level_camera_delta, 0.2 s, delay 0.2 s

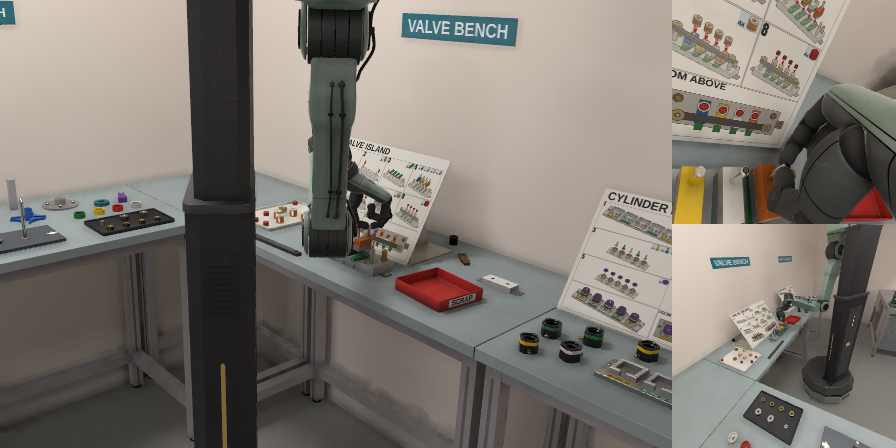R 105 568 1694, 1 100 -1, 98 -1 17, 0, tips 22 43 128, 25 65 131, 8 54 76, -13 52 68. Base. Camera 666, 1 31 95, 100 -3 0

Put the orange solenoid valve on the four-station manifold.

R501501499498501494501t501507497i501493497m500499501r500499500 B500500500
